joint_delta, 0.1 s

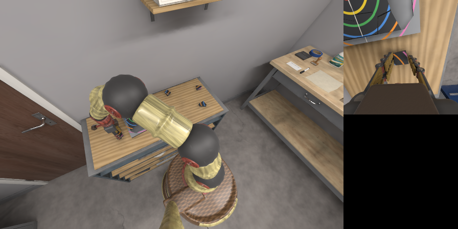R joints -37 22 36 84 0 39 129, 503 351 43, 0 0 -100, -100 4 0, 48. Torso joints 274. Base. Camera 38 166 869, 46 -23 -86, -44 -90 1

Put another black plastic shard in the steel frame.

R500499500501500499500491 B500500500
